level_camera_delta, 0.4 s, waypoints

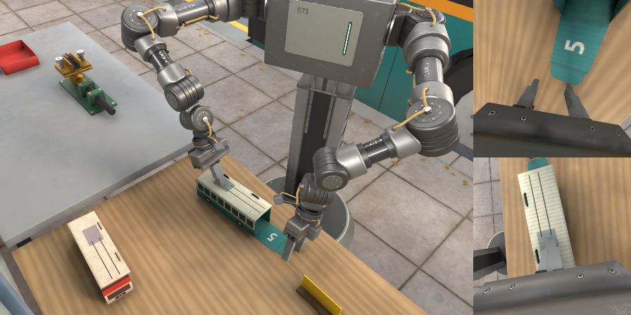R -44 851 796, 31 90 -30, -68 -1 -73, 0. L 155 918 596, -24 94 -25, 64 34 69, 51. Base. Camera 1741, 0 69 73, 100 0 0

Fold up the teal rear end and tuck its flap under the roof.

R499508502501500501501 L494501505500500500500 B500500500
